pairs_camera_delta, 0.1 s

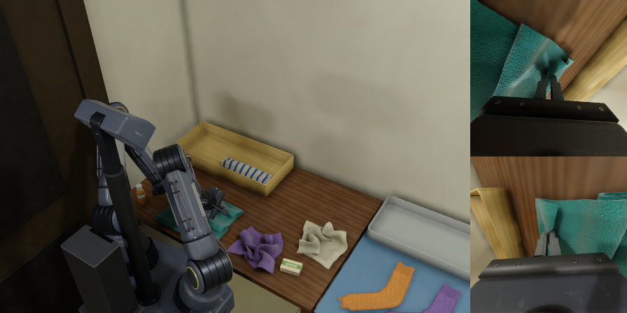R -48 200 1914, 40 26 88, -40 91 -8, 4. L -171 156 1977, 40 25 88, 1 -96 27, 8. Base. Camera 1376, -5 -78 -63

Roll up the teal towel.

R: position x=+0 y=-2 z=-2 rotation rx=+0.1 ry=+0.1 rz=-0.1 grip=+15 | L: position x=-1 y=-1 z=-2 rotation rx=+0.0 ry=-0.1 rz=-0.1 grip=+5 | base forward=+0 left=+0 turn_left=+0.0
